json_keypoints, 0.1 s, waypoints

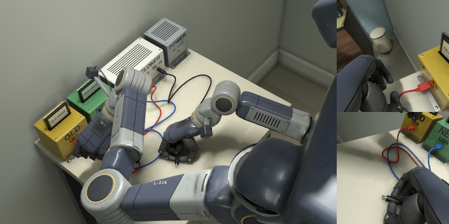R 421 71 -4, -16 31 -94, 89 45 0, 1, tips 17 34 106, 19 57 108, 7 44 74, -10 40 66, -21 39 59. L 583 213 83, 31 0 -95, 2 -100 0, 8, tips 18 -31 106, 18 -63 107, 6 -43 74, -10 -40 66, -21 -39 59. Base. Camera -90 576 1112, 45 -43 -78, -76 -65 -7
{"right": {"points": [439.4, 34.8, 109.1, 411.0, 66.6, -3.5, 430.1, 76.3, -3.6], "thumb": [17.3, 34.1, 106.5], "index": [18.7, 57.0, 108.5], "middle": [6.5, 44.0, 74.0], "ring": [-9.8, 40.2, 65.9], "little": [-21.3, 39.1, 59.3]}, "left": {"points": [545.3, 212.5, 197.3, 582.9, 199.2, 83.3, 582.3, 226.7, 83.2], "thumb": [17.7, -30.7, 106.3], "index": [17.8, -63.1, 107.5], "middle": [5.8, -43.3, 74.0], "ring": [-9.6, -39.9, 66.2], "little": [-21.3, -39.4, 59.2]}, "base": [0.0, 0.0, 0.000]}

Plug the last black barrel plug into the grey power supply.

{"right": {"points": [439.1, 34.5, 115.2, 410.9, 66.8, 2.6, 429.5, 76.2, 2.6], "thumb": [18.3, 37.8, 104.6], "index": [19.8, 52.0, 105.5], "middle": [6.5, 44.0, 71.0], "ring": [-9.8, 40.2, 62.9], "little": [-20.3, 39.1, 56.3]}, "left": {"points": [545.4, 212.4, 197.3, 583.0, 198.8, 83.3, 582.4, 226.8, 83.2], "thumb": [17.7, -30.6, 106.3], "index": [17.7, -63.6, 107.4], "middle": [6.6, -43.6, 74.1], "ring": [-9.6, -39.9, 66.3], "little": [-20.6, -39.8, 58.5]}, "base": [0.0, 0.0, -0.001]}
